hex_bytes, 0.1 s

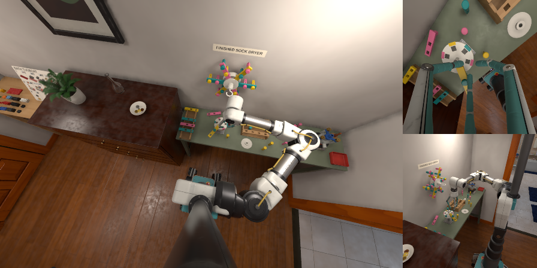R 166 885 412, -1 100 6, 5 6 -100, 34, tips 0 -24 200, 20 11 200, -20 12 200. Base. Camera 1853, 0 93 36, 100 0 0

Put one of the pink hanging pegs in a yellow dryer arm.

88475E8648497F99AFCE1800800800800800800800800800800800800
